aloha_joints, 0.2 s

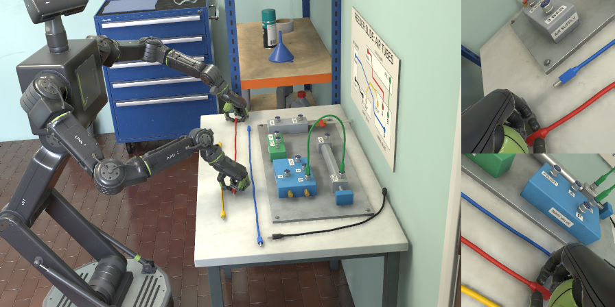R joints 46 24 -49 82 30 -72 33, 581 -135 817, -9 -1 -100, 99 13 -9, 2, tips 18 34 106, 18 58 107, 7 44 65, -10 41 58, -21 40 53. L joints 50 67 -68 92 53 -50 42, 509 402 817, -9 -1 -100, -99 -13 9, 2, tips 18 -34 106, 18 -58 108, 7 -44 65, -9 -41 58, -21 -40 52. Torso joints 426. Base. Camera 898 -1755 1802, -17 87 -46, 99 15 -8
[0.874, 1.165, -1.181, 1.609, 0.924, -0.874, 0.726, 0.02, 0.018, -0.034, 0.106, 0.018, -0.058, 0.108, 0.007, -0.044, 0.065, -0.009, -0.041, 0.058, -0.021, -0.040, 0.052, 0.795, 0.423, -0.853, 1.434, 0.531, -1.258, 0.580, 0.02, 0.018, 0.034, 0.106, 0.018, 0.058, 0.107, 0.007, 0.044, 0.065, -0.010, 0.041, 0.058, -0.021, 0.040, 0.053, 0.426, 0.000, 0.000, 0.000]

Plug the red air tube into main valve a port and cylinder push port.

[0.882, 1.154, -1.186, 1.615, 0.895, -0.908, 0.738, 0.00, 0.019, -0.040, 0.104, 0.019, -0.052, 0.105, 0.007, -0.045, 0.063, -0.010, -0.042, 0.057, -0.021, -0.041, 0.051, 0.806, 0.415, -0.872, 1.428, 0.511, -1.277, 0.576, 0.00, 0.019, 0.039, 0.104, 0.019, 0.052, 0.105, 0.007, 0.045, 0.063, -0.010, 0.041, 0.057, -0.021, 0.041, 0.052, 0.426, 0.000, 0.000, 0.000]
